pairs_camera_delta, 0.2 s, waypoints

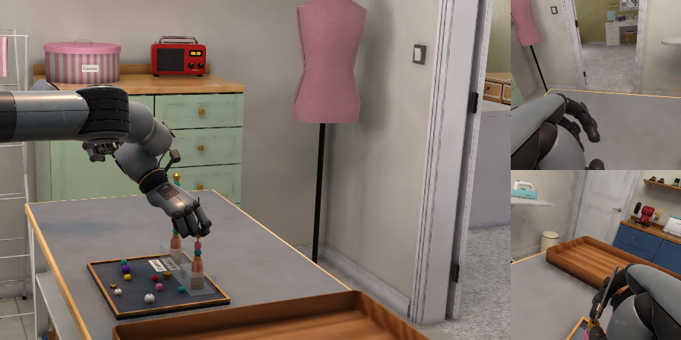R -123 143 1578, 35 88 32, 56 8 -83, 1, tips 17 32 108, 25 56 110, 6 44 68, -13 41 60. L -368 -24 1857, 39 92 -6, -56 18 -81, 10, tips 17 -28 107, 26 -64 109, 6 -44 75, -13 -40 66. Base. Camera 640, 4 -97 -23

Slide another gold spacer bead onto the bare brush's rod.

R: position x=+0 y=+7 z=+2 rotation rx=+0.1 ry=+0.0 rz=+0.0 grip=+1 thumb thumb_x=+0 thumb_y=-2 thumb_z=+0 index index_x=+0 index_y=+1 index_z=+0 middle middle_x=+0 middle_y=+0 middle_z=+0 ring ring_x=+0 ring_y=+0 ring_z=+0 | L: position x=+0 y=+0 z=+0 rotation rx=+0.0 ry=-0.3 rz=+0.1 grip=+1 thumb thumb_x=-1 thumb_y=+0 thumb_z=+0 index index_x=-1 index_y=+0 index_z=+0 middle middle_x=+0 middle_y=+0 middle_z=+0 ring ring_x=+0 ring_y=+0 ring_z=+0 | base forward=+1 left=+0 turn_left=+0.0
